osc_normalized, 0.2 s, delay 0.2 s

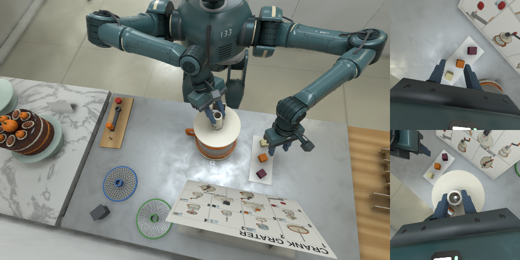R 435 79 1035, 30 38 -87, 78 -62 0, 31. L 478 307 927, 23 13 -97, 48 -88 0, 45. Base. Camera 742 106 1648, -37 -14 -92, -19 98 -7

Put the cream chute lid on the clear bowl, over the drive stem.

[0.003, -0.001, -0.111, 0.000, 0.000, 0.000, 0.99, 0.000, 0.000, 0.000, 0.000, 0.000, 0.000, 0.19, 0.000, 0.000, 0.000]
